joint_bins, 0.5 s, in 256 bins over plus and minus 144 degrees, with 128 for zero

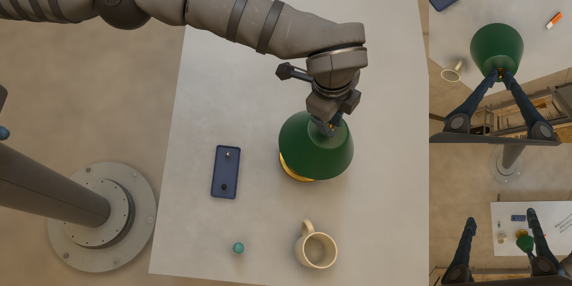R joints 131 31 -80 108 -96 135 -155, 327 -94 521, 0 0 -100, -19 98 0, 124. L joints 100 3 -126 22 -80 83 139, 805 168 238, 29 -3 -96, 52 84 13, 13. Camera 601 -130 874, -6 33 -94, 99 13 -1

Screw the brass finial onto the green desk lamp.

128 128 128 128 128 128 128 255 128 128 129 127 127 129 85 19
